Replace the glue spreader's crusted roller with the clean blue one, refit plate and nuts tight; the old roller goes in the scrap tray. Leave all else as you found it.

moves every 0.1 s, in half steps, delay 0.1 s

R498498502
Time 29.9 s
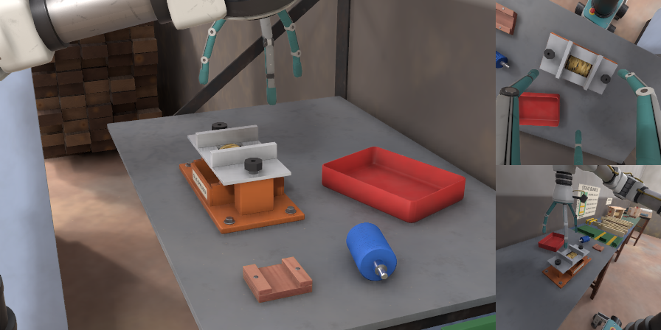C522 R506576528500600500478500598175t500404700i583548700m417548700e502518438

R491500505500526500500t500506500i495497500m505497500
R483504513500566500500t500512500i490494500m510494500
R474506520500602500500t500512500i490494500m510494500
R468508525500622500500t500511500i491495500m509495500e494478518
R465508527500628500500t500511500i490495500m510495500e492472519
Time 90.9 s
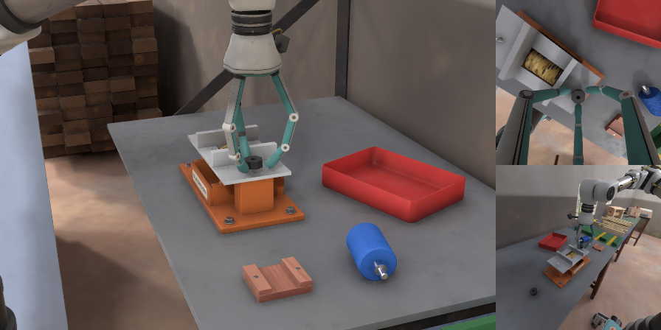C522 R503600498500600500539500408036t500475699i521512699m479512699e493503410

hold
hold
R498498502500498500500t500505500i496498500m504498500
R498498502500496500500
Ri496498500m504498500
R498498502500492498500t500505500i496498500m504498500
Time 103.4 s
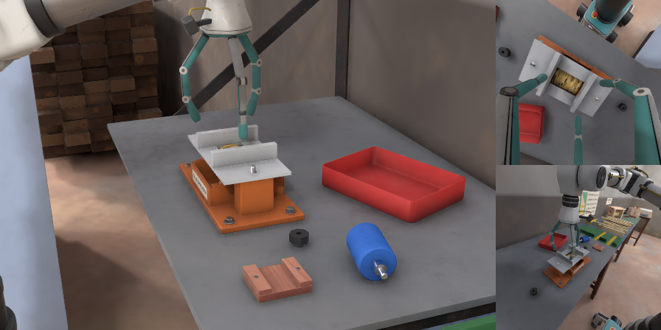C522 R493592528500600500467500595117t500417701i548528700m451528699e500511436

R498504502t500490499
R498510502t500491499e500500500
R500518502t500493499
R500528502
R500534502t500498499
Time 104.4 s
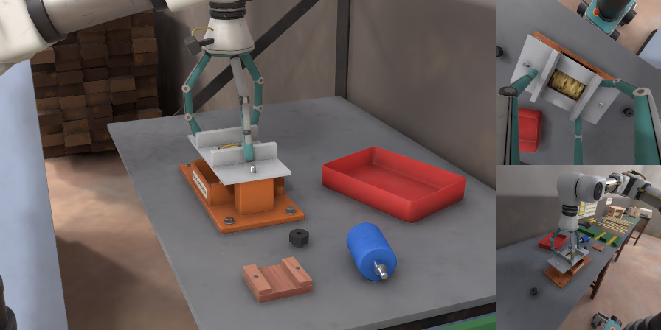C522 R494600527500600500467500595127t500402699i548528700m451528699e501514436

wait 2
R498498500t500505500
hold
Rt500506500
Rt500508501i501499500
Rt500509501m501499500
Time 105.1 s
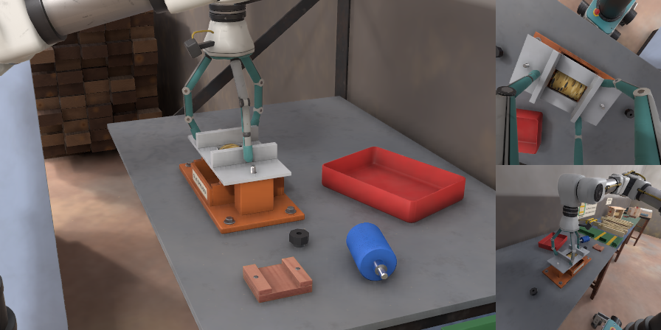C522 R494600526500600500467500595123t500408699i548529700m451528699e501514436

Rt500509501i501498499
Rt500509500
Rt500511501i501497499m501497501
Rt500513501i500495499
Rt500517502i499494500m500493500
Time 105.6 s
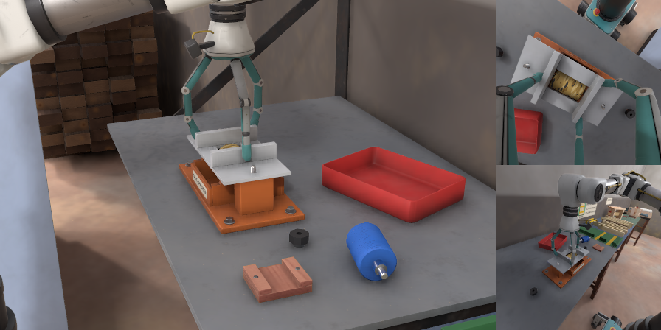C522 R494600526500600501467499595119t500416699i549530699m452530700e501515435

Rt500519502i498492501m500491499
Ri497491502m500489499
hold
hold
R498492502
R498488502
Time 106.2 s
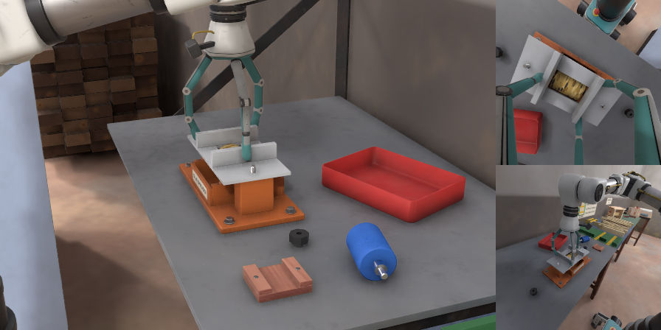C522 R494600526499600501467499595118t500417698i548530700m451529699e501515435

R498478502
R498470502
R498454502
R500444504i500496498m501497500
R507436517i501494497m502495500
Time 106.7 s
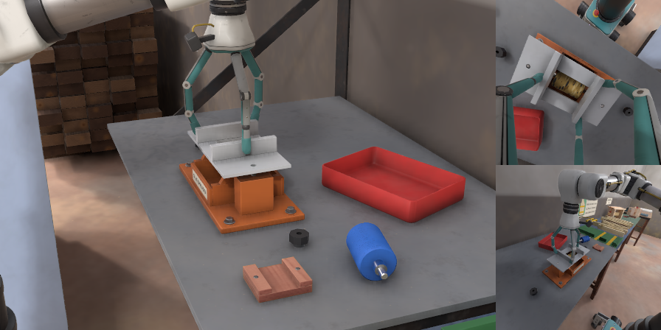C522 R494596526499600501467499595118t500418698i548530701m451530699e501512435

R515440531i504493496m503493500
R531452561i502487497m503487500e493480554
R545470584i501483499m502482500
R557482607i498481501m502481499
R562492620
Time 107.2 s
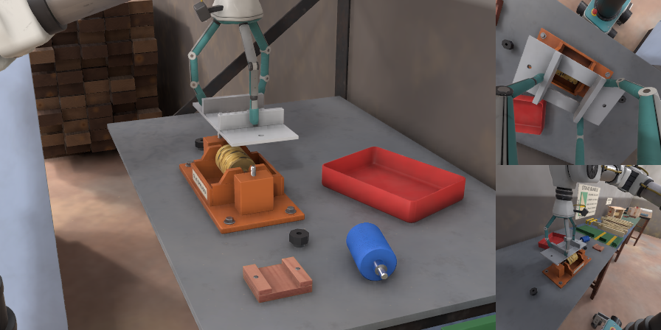C522 R500586536499600500467499595118t500418698i551529697m453531700e499509447

R565494624
R565496626e472522634
R563498622
R560502616
R551518599
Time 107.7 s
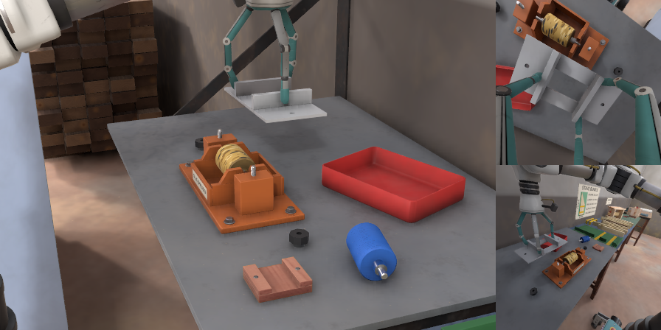C522 R513586561499600500467500594118t500416698i550527699m453528700e493514474

R543538580
R529566555
R517590532e486558547
R507604515e498560524
R502604504e503556510
